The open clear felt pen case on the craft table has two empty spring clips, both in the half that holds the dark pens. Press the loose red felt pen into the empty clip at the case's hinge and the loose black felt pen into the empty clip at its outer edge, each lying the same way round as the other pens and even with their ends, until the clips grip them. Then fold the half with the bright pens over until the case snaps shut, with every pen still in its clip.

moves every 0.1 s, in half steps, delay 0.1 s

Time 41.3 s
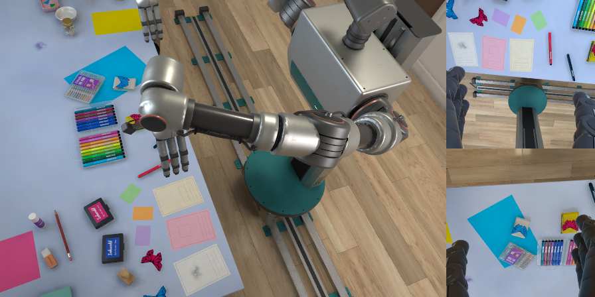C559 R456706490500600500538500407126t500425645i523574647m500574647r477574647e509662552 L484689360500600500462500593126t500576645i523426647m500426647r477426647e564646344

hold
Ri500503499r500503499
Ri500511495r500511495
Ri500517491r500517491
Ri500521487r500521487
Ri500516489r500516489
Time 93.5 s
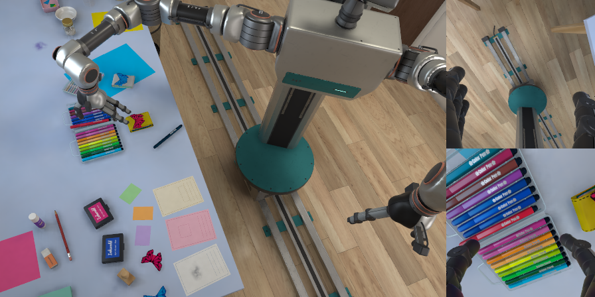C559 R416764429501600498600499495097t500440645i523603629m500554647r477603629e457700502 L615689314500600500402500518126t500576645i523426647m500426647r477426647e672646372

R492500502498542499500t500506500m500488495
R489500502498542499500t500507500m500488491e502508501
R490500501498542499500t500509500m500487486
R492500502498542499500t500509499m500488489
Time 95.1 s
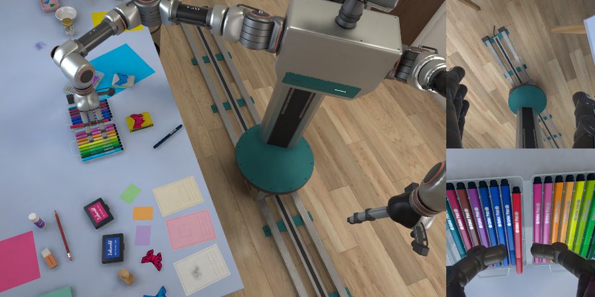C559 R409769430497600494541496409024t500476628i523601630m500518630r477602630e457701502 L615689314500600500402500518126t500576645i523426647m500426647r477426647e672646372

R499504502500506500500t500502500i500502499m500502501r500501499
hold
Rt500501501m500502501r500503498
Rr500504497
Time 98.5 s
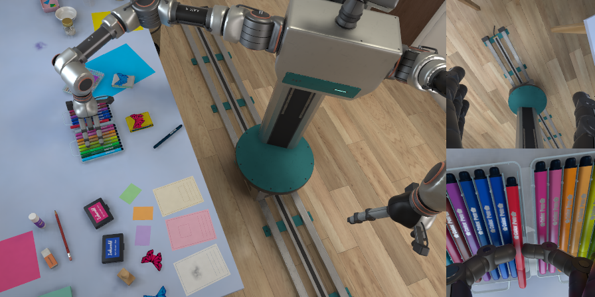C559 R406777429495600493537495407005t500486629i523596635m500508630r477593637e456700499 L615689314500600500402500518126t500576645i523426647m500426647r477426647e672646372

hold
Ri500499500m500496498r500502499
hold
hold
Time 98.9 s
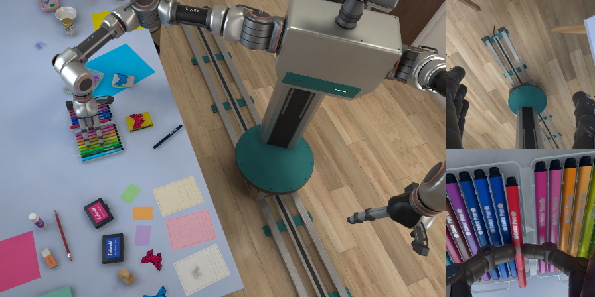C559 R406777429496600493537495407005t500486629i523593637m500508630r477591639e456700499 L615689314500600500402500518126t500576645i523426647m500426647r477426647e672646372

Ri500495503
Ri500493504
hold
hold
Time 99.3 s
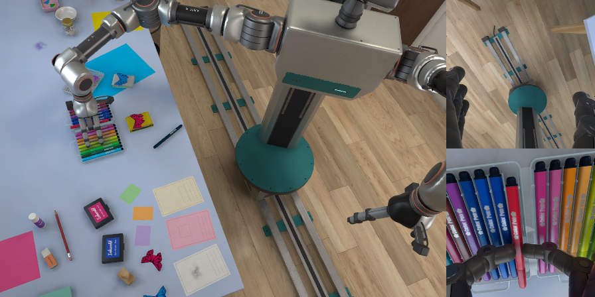C559 R406777429496600493537495407005t500486629i523591638m500508630r477594637e456700499 L615689314500600500402500518126t500576645i523426647m500426647r477426647e672646372

hold
R499500502
R499496502
R500488500
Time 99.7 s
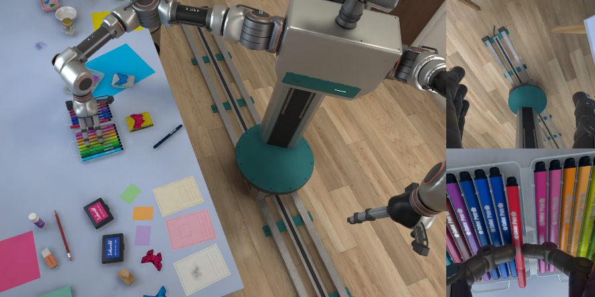C559 R406777429496600493537495407005t500486629i523589639m500508630r477594637e456700499 L615689314500600500402500518126t500576645i523426647m500426647r477426647e672646372

R501480498
R506470492
R515462481
R533466462501500498500
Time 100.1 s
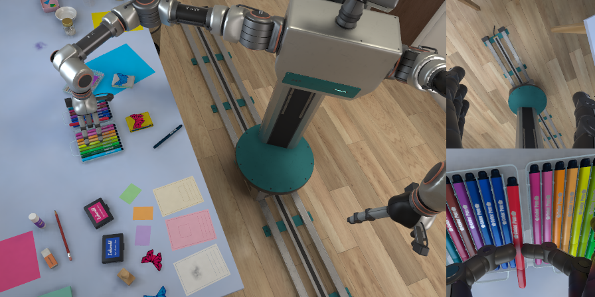C559 R407771428495600493537495407005t500486629i523586640m500508630r477594637e456700500 L615689314500600500402500518126t500576645i523426647m500426647r477426647e672646372

R549476441502498497500
R556486431503498495500
R559490426
R561494427502500497500
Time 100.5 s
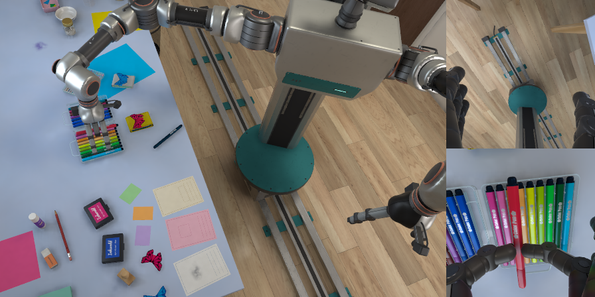C559 R418766415498600495538496408005t500486629i523586640m500508630r477594637e455697494 L615689314500600500402500518126t500576645i523426647m500426647r477426647e672646372

R561498427503498495500
R561502427
R561506427501498496500
R557510430501498496500e500482435 Le498500499
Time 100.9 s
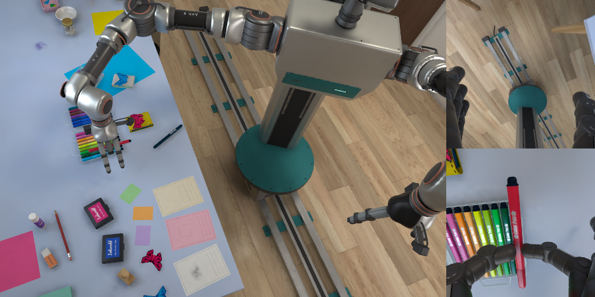C559 R432766399500600496539497408005t500486629i523586640m500508630r477594637e453694481 L615689314500600500402500518126t500576645i523426647m500426647r477426647e672646372

R553514435501500496500
R543518447501500496500
R533524462
R519522479
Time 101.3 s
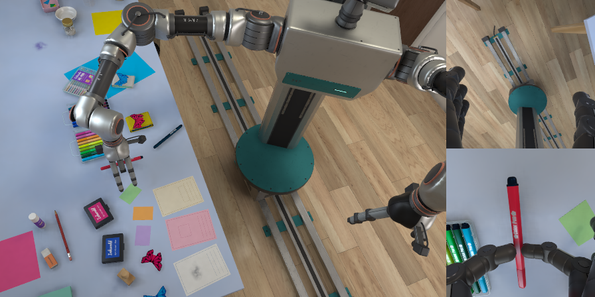C559 R442770386503600498539497408005t500486629i523586640m500508630r477594637e454691467 L615689313500600500402500518126t500576645i523426647m500426647r477426647e672646372

R507518493
R501510498
hold
hold
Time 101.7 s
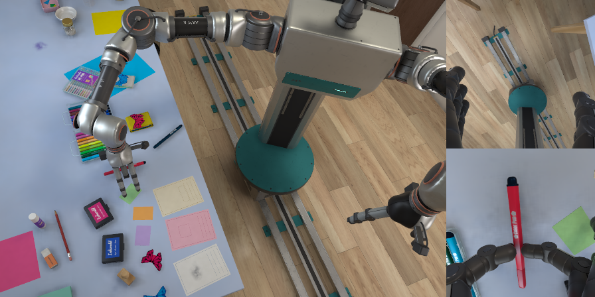C559 R444773384503600498539496408005t500486629i523586640m500508630r477594637e454691464 L615689314500600500402500518126t500576645i523426647m500426647r477426647e672646372

hold
R500508500
R500516500
R500520500
R500522500
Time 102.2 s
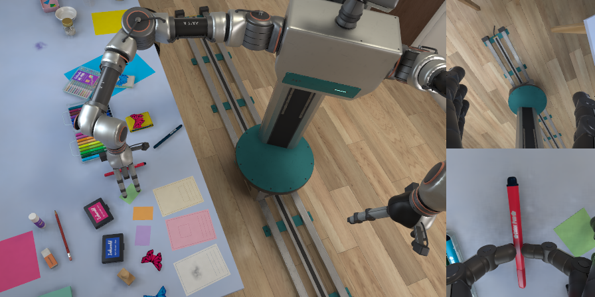C559 R444776384503600497539496408005t500486629i523586640m500508630r477594637e454692463 L615689314500600500402500518126t500576645i523426647m500426647r477426647e672646372

R500518500
R500510500
hold
hold
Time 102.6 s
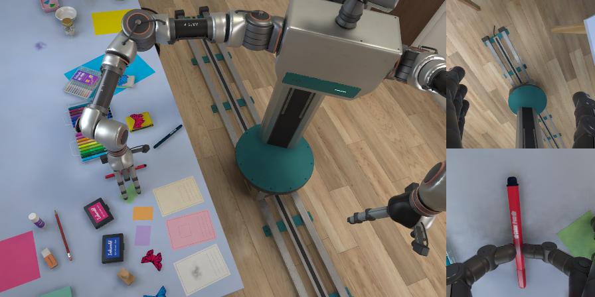C559 R444779384503600497539496408005t500486629i523586640m500508630r477594637e454693462 L615689314500600500402500518126t500576645i523426647m500426647r477426647e672646372

hold
Rt500502499m500498499
Rt500500501m500499500
Rt500499500m500501500
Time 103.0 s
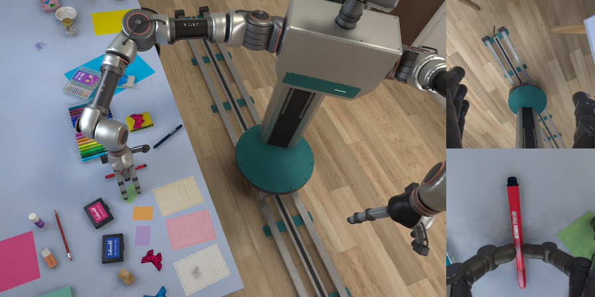C559 R444779384503600497540496408005t500486629i523586640m500509630r477594637e454693462 L615689314500600500402500518126t500576645i523426647m500426647r477426647e672646372

Rt500498500m500502500
Rt500497500m500503500
Rt500496500m500503500
Rt500493500i500505497m500509500r500504497
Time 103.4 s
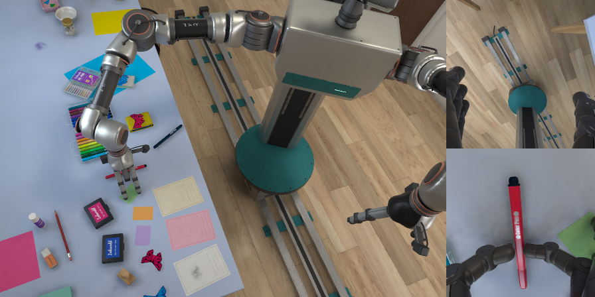C559 R444779384503600497540496408009t500484629i523586640m500511630r477594637e454693462 L615689314500600500402500518126t500576645i523426647m500426647r477426647e672646372

Rt500496500i500511493r500506495
Ri500513491r500506495
Rt500499500i500510492r500504496
Ri500506495
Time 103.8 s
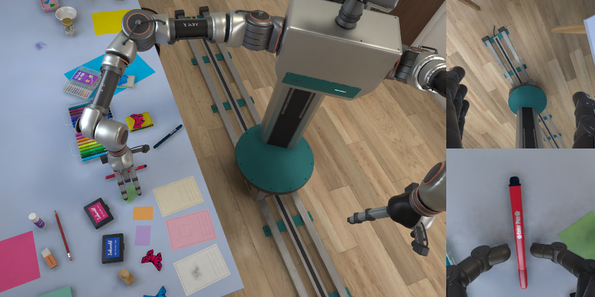C559 R444779384503600497539496408021t500480629i523597633m500519631r477598633e454693462 L615689314500600500402500518126t500576645i523426647m500426647r477426647e672646372

Ri500504497r500504496
Rr500502498
hold
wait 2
R503498502
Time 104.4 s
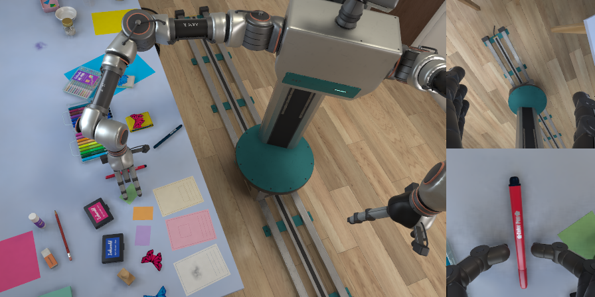C559 R444779384503600497539496408023t500479629i523603629m500519631r477596635e454693462 L615689314500600500402500518126t500576645i523426647m500426647r477426647e672646372

R509498504498500499500
R517498507497500501500
R525498509494500501500
R524500507
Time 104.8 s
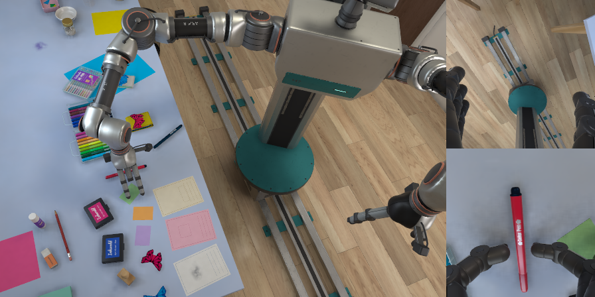C559 R447779385503600496540495408023t500479629i523603629m500519631r477595635e454693464 L615689314500600500402500518126t500576645i523426647m500426647r477426647e672646372

R520502506497500501500
R512504503
R503504502
hold
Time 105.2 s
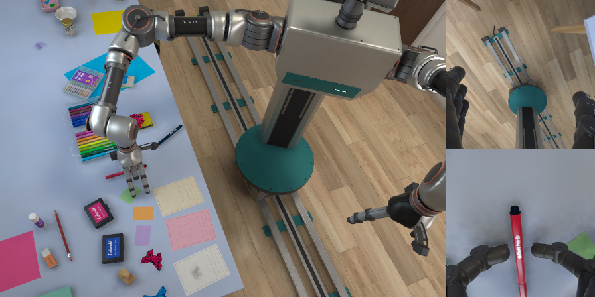C559 R451779386502600494540493408023t500479629i523603629m500519631r477595635e454693468 L615689314500600500402500518126t500576645i523426647m500426647r477426647e672646372

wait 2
Rt500505500m500495500r500507494
R501500503
Rt500505500m500495500
R500500500t500504500m500495500
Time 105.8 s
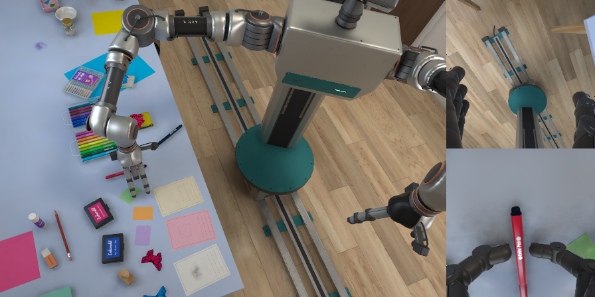C559 R451779386502600494540493408017t500482629i523603629m500516631r477598633e454693468 L615689314500600500402500518126t500576645i523426647m500426647r477426647e672646372

Rt500503500m500495500
Rt500503500m500495500
Rt500504500m500495500
Rt500504500m500495500
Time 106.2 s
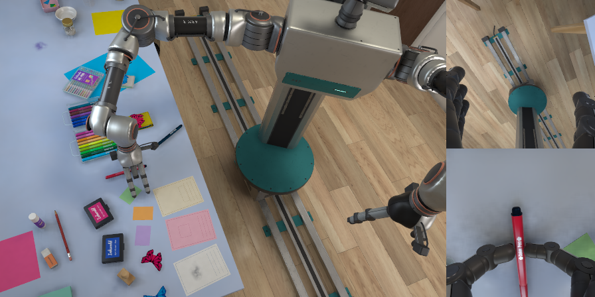C559 R451779386502600494540493408007t500485629i523603629m500510631r477600631e454693468 L615689314500600500402500518126t500576645i523426647m500426647r477426647e672646372

Rt500500499m500499499
Rt500501498i500498502m500497497r500501499
Ri500496503r500499501
Rt500502498i500496503m500496498r500498501
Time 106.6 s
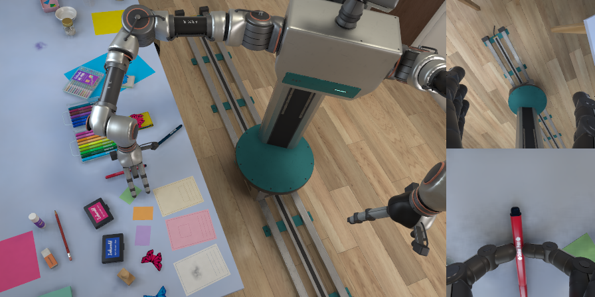C559 R451779386502600494540493408005t500486629i523602630m500509631r477600632e454693468 L615689314500600500402500518126t500576645i523426647m500426647r477426647e672646372

Rt500503499i500496503m500496499r500498501
Ri500495504r500499501
Rr500496503
R500496500
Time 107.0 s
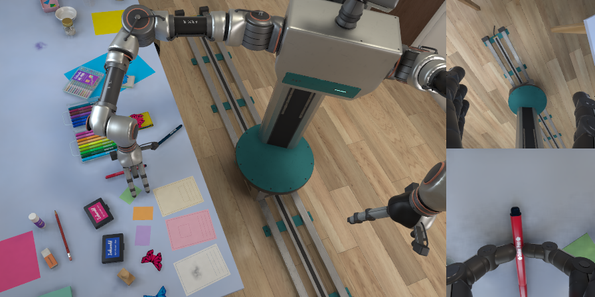C559 R451779386502600494540493408005t500486629i523596635m500509631r477598633e454693468 L615689314500600500402500518126t500576645i523426647m500426647r477426647e672646372

R500488500i500498501m500496498r500498502
R499472502r500498501
R493460510
R476454532499500497500r500499500
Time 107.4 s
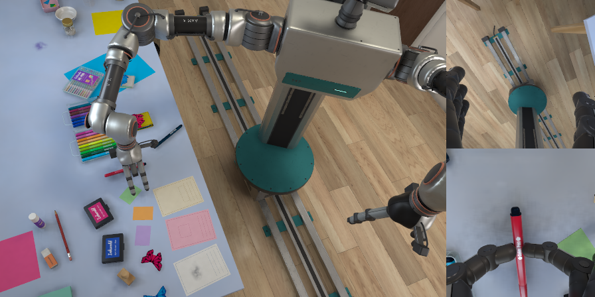C559 R450775387502600494540493408005t500486629i523593636m500509631r477594636e453693469 L615689313500600500402500518126t500576645i523426647m500426647r477426647e672646372

R455456556501500496500
R438468579502500497500
R429482592502500497500t500502499r500500501
R425494597503500495500
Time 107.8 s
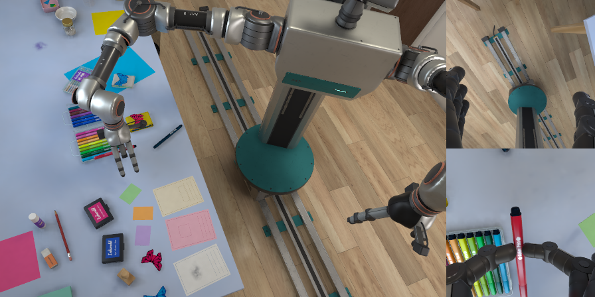C559 R440766401505600494540492408005t500486629i523593636m500509631r477594636e453694482 L615689314500600500402500518126t500576645i523426647m500426647r477426647e672646372

R425500597503500495500
R427508595502500497500r500502498e514524558
R432514591502500497500e510522546
R443522575502500497500e509514530
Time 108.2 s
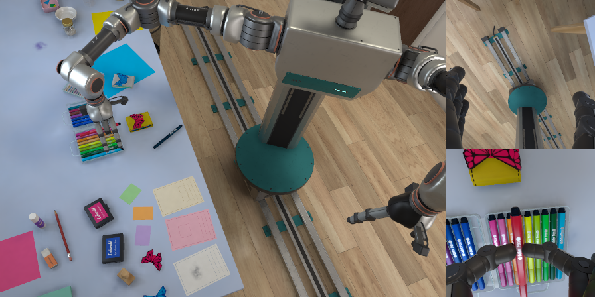C559 R423767422509599495539491408005t500486630i523593636m500509631r477594637e456699497 L615689314500600500402500518126t500576645i523426647m500426647r477426647e673646372

R458528556
R477524530
R492520512
R497510501
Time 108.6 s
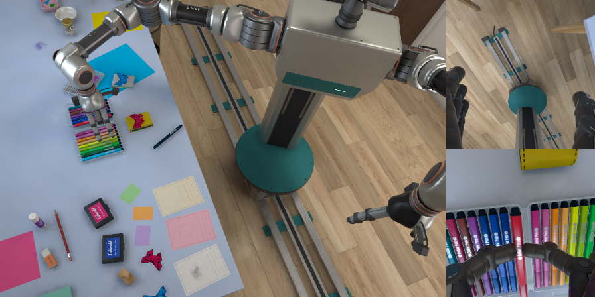C559 R416772433510599495539492408005t500486630i523593636m500509631r477592638e457701502 L615689314500600500402500518126t500576645i523426647m500426647r477426647e673646372

hold
hold
R498506499
R497512498r500506496
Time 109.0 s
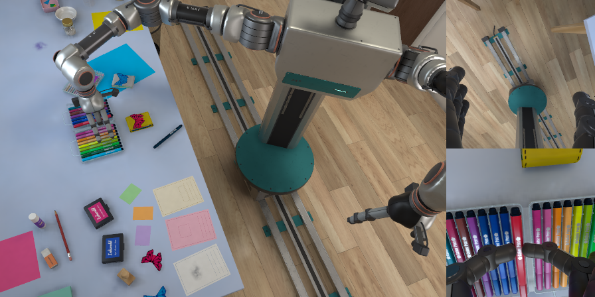C559 R415773433510599496539492408005t500486630i523593636m500509631r477592638e457701502 L615689314500600500402500518126t500576645i523426647m500426647r477426647e672646372

R497516498500498500500i500501499
R496514499i500502499r500505496
R497510501m500497498r500503497
R500508500t500501499i500502499r500501499
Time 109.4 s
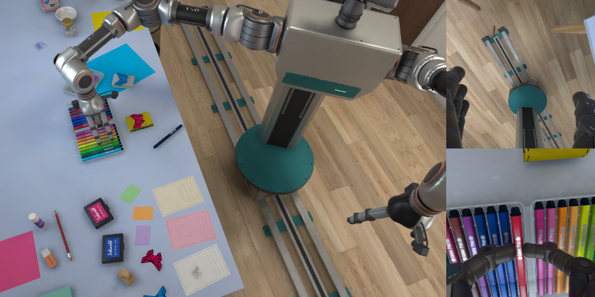C559 R414776433510599496540492409005t500486630i523595635m500509631r477597634e456700500 L615689313500600500402500518126t500576645i523426647m500426647r477426647e672646372

Ri500502499
hold
Ri500501499
Ri500502498
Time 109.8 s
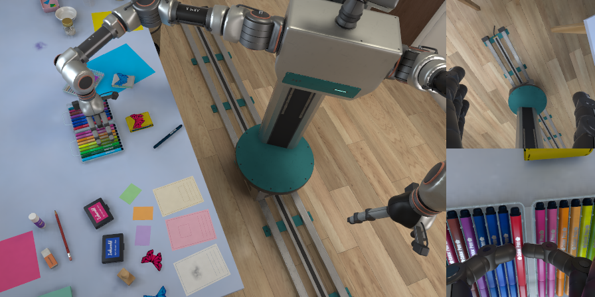C559 R414777433510599496540492409005t500486629i523598634m500509631r477598633e456700500 L615689314500600500402500518126t500576645i523426647m500426647r477426647e672646372

Rm500498499
Rt500501500i500502498m500499500
Rt500499500m500501500
Rt500498500i500502498m500502500
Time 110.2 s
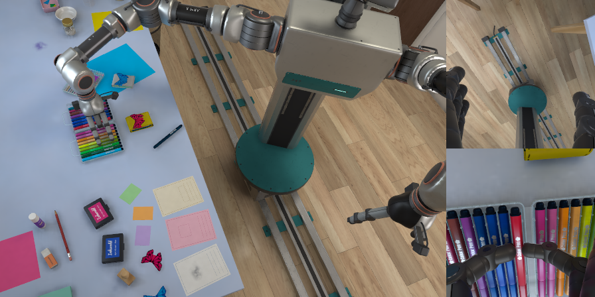C559 R414777433510599496540492409005t500486630i523595636m500509631r477598633e456700500 L615689314500600500402500518126t500576645i523426647m500426647r477426647e672646372

Rt500497500m500503500
Rt500497500i500505496m500506500r500502498
Ri500505496
hold
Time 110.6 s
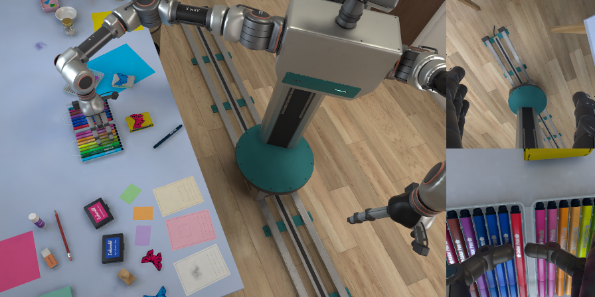C559 R415777433510599496540492409012t500483629i523594636m500513631r477598633e456700500 L615689314500600500402500518126t500576645i523426647m500426647r477426647e672646372

Ri500505496
Rt500499500
Rt500500499i500505496r500501500
Rt500501500i500504497r500502499
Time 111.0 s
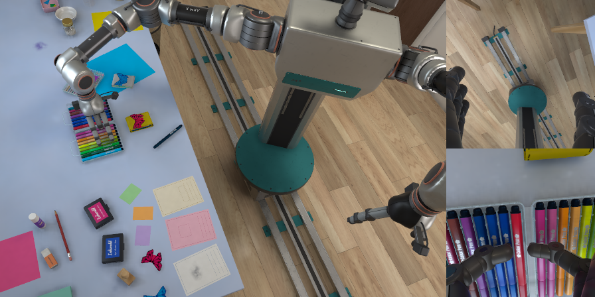C559 R414777433510599496540492409015t500482629i523598633m500515631r477600631e456700500 L615689314500600500402500518126t500576645i523426647m500426647r477426647e672646372

Ri500503497r500502499
R498498499r500501499
R497490498i500503497
R492482494r500501499
R473486479498500503500
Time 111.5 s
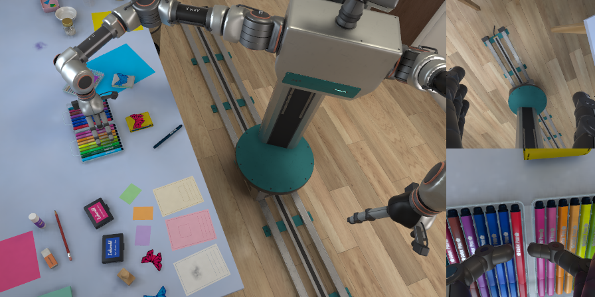C559 R414776432510599496540492409014t500483629i523599632m500515631r477602630e456700500 L615689314500600500402500518126t500576645i523426647m500426647r477426647e672646372

R454494464498500506500
R444500458497500508500
R444502458496500509500
R460508471
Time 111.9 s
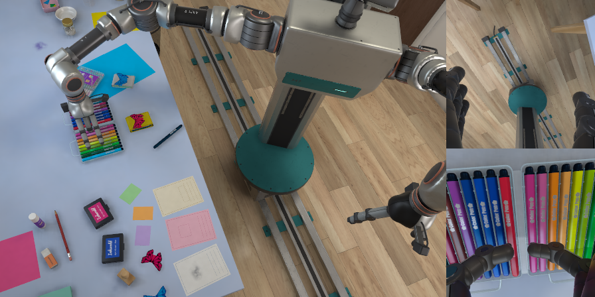C559 R405774426507600494540492409014t500483629i523599632m500515631r477602629e454697490 L615689314500600500402500518126t500576645i523426647m500426647r477426647e672646372

R480514487499500504500
R492516497
R498516499
R500516500
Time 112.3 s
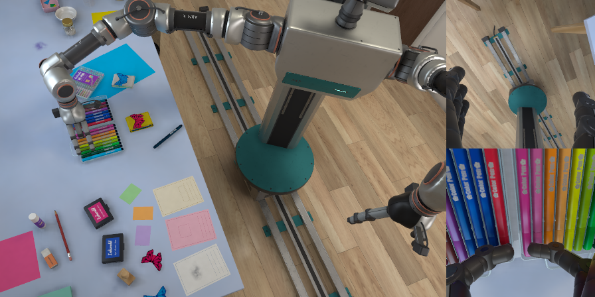C559 R399777421504600493541492409014t500483629i523599632m500515631r477602629e453696482 L615689314500600500402500518126t500576645i523426647m500426647r477426647e672646372

R499518502
R500520500
R500522500t500498503
R500522500t500497503m500499500
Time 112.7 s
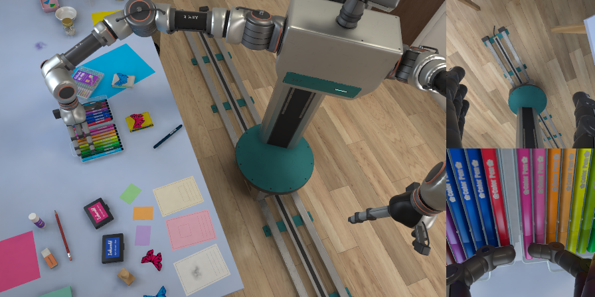C559 R399778421503600493540492409013t500485626i523599632m500516630r477602629e453696482 L616688314500600500402500518126t500576645i523426647m500426647r477426647e672646372

Rt500497505
R499516502t500496505m500499501
R497510501t500496506
R498504499t500495506
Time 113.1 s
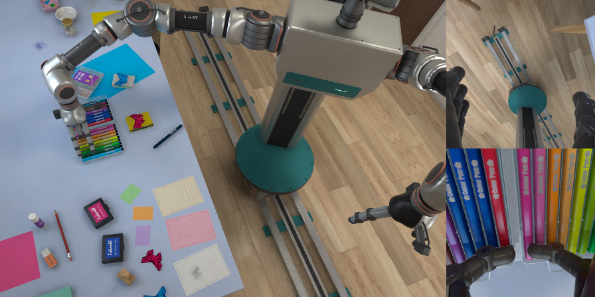C559 R400778421503600493541493409012t500485626i523599632m500515630r477602629e453696481 L616689314500600500402500518126t500576645i523426647m500426647r477426647e673646372

R501500498498500499500t500495506
R501496498t500495506
R502494501
R507488504
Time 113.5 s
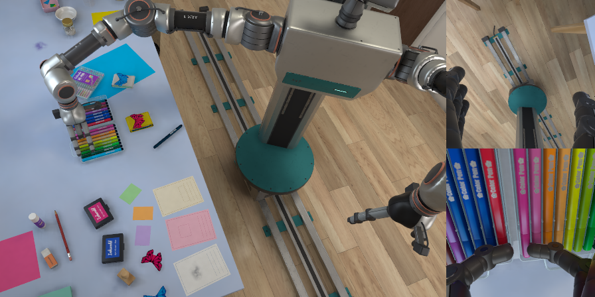C559 R400777421503600493541492409015t500482631i523600632m500515631r477602629e453696482 L615689314500600500402500518126t500576645i523426647m500426647r477426647e672646372

R515484510
R538486518t500502498
R560492528t500503496
R564496531
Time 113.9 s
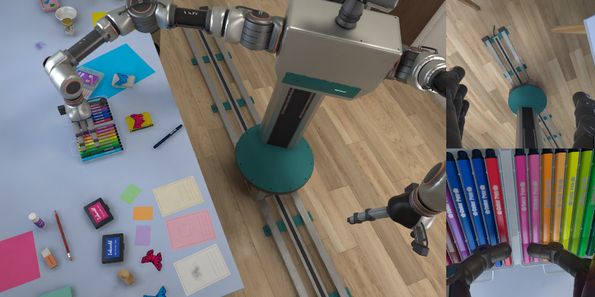C559 R406774424503600493541492409016t500481632i523600632m500515631r477602629e454697489 L615689313500600500402500518126t500576645i523426647m500426647r477426647e672646372

R555496525i500504496
R532498514
R511502505
R502502501
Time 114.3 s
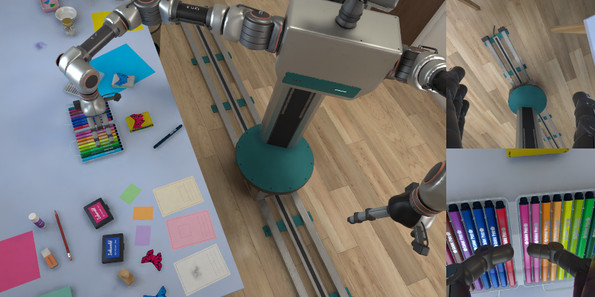C559 R415773428503600492540492409014t500483629i523600632m500515631r477602629e457700502 L615689314500600500402500518126t500576645i523426647m500426647r477426647e672646372

hold
R500500500
R503506502
R506510502
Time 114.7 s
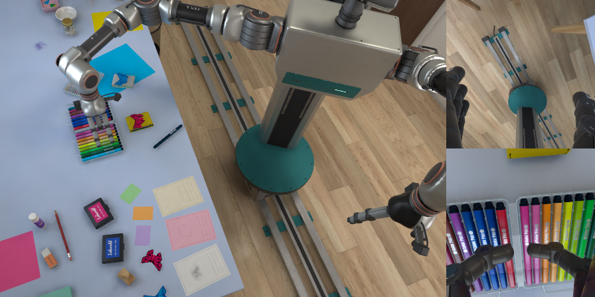C559 R415774428503600493541492409014t500483629i523600632m500515631r477602629e457700502 L615689314500600500402500518126t500576645i523426647m500426647r477426647e672646372

R506512502
R502512501
R500514500
R500514500
